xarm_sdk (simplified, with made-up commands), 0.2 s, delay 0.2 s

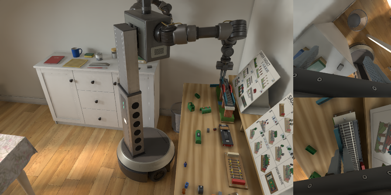R 511 -313 969, 0 0 -100, 80 -61 0, 7. L 482 440 1060, 0 0 -100, 0 -100 0, 110. Base. Camera -602 -1329 1716, 36 76 -54, 89 -45 -3
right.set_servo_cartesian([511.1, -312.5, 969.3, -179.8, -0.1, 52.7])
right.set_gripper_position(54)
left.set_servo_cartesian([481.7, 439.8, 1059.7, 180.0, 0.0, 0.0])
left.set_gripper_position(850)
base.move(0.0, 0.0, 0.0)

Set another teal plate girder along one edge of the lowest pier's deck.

right.set_servo_cartesian([510.6, -311.3, 966.2, -179.8, -0.1, 52.9])
right.set_gripper_position(0)
left.set_servo_cartesian([481.4, 440.0, 1059.7, 180.0, 0.0, 0.0])
